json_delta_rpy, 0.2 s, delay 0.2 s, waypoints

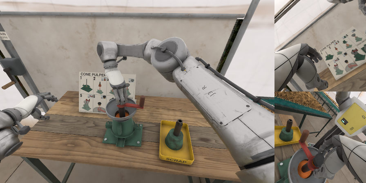R 632 -1 1154, 1 2 -100, -96 -29 -1, 53, tips 13 16 134, 25 85 135, 6 85 136, -11 85 132. L 636 335 1122, 54 -15 -83, -80 21 -56, 69, tips 12 -8 134, 25 -94 135, 6 -94 135, -11 -94 131. Base. Head -9 36. Camera 144 -10 1537, 80 -12 -58, -15 -99 0

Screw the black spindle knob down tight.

{"right": {"position": {"x": -2.0, "y": -0.1, "z": 0.7}, "rotation": {"roll": -0.8, "pitch": -0.1, "yaw": 51.8}, "thumb": {"thumb_x": 0.1, "thumb_y": 0.1, "thumb_z": 0.0}, "index": {"index_x": 0.0, "index_y": -0.2, "index_z": 0.0}, "middle": {"middle_x": 0.0, "middle_y": -0.1, "middle_z": 0.0}, "ring": {"ring_x": 0.0, "ring_y": 0.1, "ring_z": 0.0}}, "left": {"position": {"x": -0.3, "y": -0.3, "z": 0.2}, "rotation": {"roll": -0.2, "pitch": -0.1, "yaw": -0.4}, "thumb": {"thumb_x": -0.4, "thumb_y": 0.0, "thumb_z": 0.0}, "index": {"index_x": 0.5, "index_y": -0.3, "index_z": 0.0}, "middle": {"middle_x": 0.0, "middle_y": -0.5, "middle_z": 0.0}, "ring": {"ring_x": 0.0, "ring_y": -0.2, "ring_z": 0.0}}, "base": {"forward": 0.2, "left": 0.3, "turn_left": 0.0}, "head": {"pan": -0.3, "tilt": 0.0}}
